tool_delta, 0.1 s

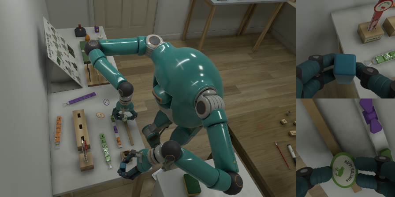R -17 1004 752, 0 100 1, -100 0 9, 26, tips 0 -24 130, 12 18 131, -12 19 131. L -1 868 405, -70 71 2, 3 0 100, 17, tips 0 17 145, 12 -18 147, -12 -18 146. Base. Camera 1040, 8 74 67, 99 -11 0

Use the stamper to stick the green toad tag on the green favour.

R518506497500500541485t500504499i500497499m500496499 L500500500500500500485t500473485i500524490m500523490 B500500500
